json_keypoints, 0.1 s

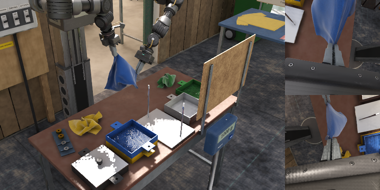R 402 -60 356, 0 26 -96, 100 0 0, 2. L 403 110 180, 0 -64 -77, -100 0 0, 4. Base. Camera 1512 -998 1049, -58 60 -55, 72 70 1
{"right": {"points": [401.6, -91.3, 472.2, 390.7, -59.5, 356.5, 412.8, -59.6, 356.5]}, "left": {"points": [403.2, 186.8, 271.7, 391.4, 109.7, 179.7, 415.1, 109.7, 179.7]}, "base": [0.0, 0.0, 0.000]}

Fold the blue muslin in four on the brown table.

{"right": {"points": [407.8, -91.3, 476.5, 397.9, -54.9, 362.2, 417.9, -54.9, 362.2]}, "left": {"points": [408.8, 179.0, 247.9, 397.3, 93.0, 164.2, 420.0, 93.0, 164.2]}, "base": [0.0, 0.0, -0.001]}
